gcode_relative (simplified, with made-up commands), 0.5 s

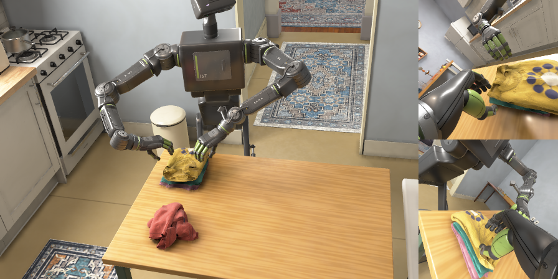R 412 -222 115, -15 34 -93, -40 84 37, 42, tips 15 19 124, 21 75 126, 4 75 125, -12 76 121, -27 78 109. L 446 -43 121, 8 -25 -96, -44 86 -26, 42, tips 15 -18 124, 21 -76 126, 4 -75 125, -13 -76 122, -28 -78 109. Base. Camera 2115 161 1352, -82 -9 -56, -4 100 -9

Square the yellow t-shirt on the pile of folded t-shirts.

T1 G91 G1 X-8.2 Y1.4 Z-9.7 A6.6 B1.8 C-14.8 S41.8
T2 G91 G1 X-6.1 Y2.4 Z-7.1 A-9.6 B-3.0 C-13.3 S42.6
